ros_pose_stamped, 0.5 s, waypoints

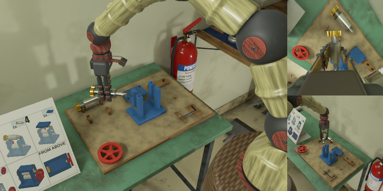R 698 75 149, 0 0 -100, 61 -79 1, 38. Base. Camera -43 548 880, 56 -51 -65, -69 -73 -2
pose: {position: {x: 0.6982, y: 0.0751, z: 0.1494}, orientation: {x: 0.946, y: 0.323, z: 0.001, w: 0.003}}
gripper: {position: 0.0380}
base: {forward: 0.0000, left: 0.0000, turn_left: 0.000}

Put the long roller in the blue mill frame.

pose: {position: {x: 0.6720, y: 0.0400, z: 0.1797}, orientation: {x: 1.000, y: 0.017, z: 0.002, w: 0.000}}
gripper: {position: 0.0001}
base: {forward: 0.0002, left: 0.0000, turn_left: 0.000}
